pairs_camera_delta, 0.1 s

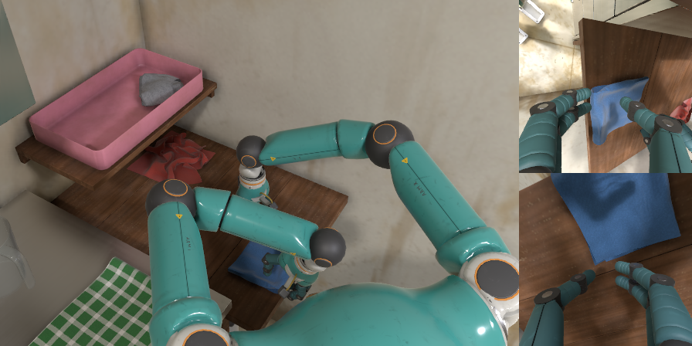R -17 126 1299, -1 74 68, -74 45 -50, 28, tips 0 -23 145, 12 21 146, -12 22 146. L 43 241 1171, -36 43 83, -75 -66 2, 40, tips 0 29 146, 12 -28 146, -12 -28 146. Base. Camera 1848, 2 -73 -68

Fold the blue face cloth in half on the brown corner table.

R: position x=+0 y=+2 z=+2 rotation rx=+0.1 ry=-0.1 rz=-0.1 grip=+1 thumb thumb_x=+0 thumb_y=-1 thumb_z=+0 index index_x=+0 index_y=+0 index_z=+0 middle middle_x=+0 middle_y=+0 middle_z=+0 | L: position x=+0 y=+0 z=+0 grip=+1 thumb thumb_x=+0 thumb_y=+0 thumb_z=+0 index index_x=+0 index_y=+0 index_z=+0 middle middle_x=+0 middle_y=+1 middle_z=+0 | base forward=+0 left=+0 turn_left=+0.0
